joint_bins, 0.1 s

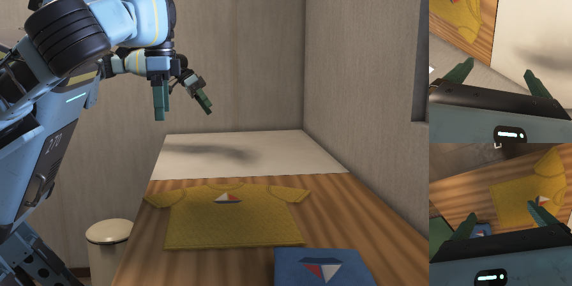R joints 147 40 -92 114 -61 96 -105, 403 -157 1113, 0 0 -100, 0 100 0, 110. L joints 14 98 17 111 103 -52 28, 510 420 1024, 54 -31 -78, 0 93 -37, 110. Torso joints 404. Base. Camera 500 -1097 1262, 2 97 -24, 100 -3 -3

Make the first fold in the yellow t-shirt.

128 128 128 128 128 128 128 255 134 116 121 126 123 132 120 255 128 128 128 128
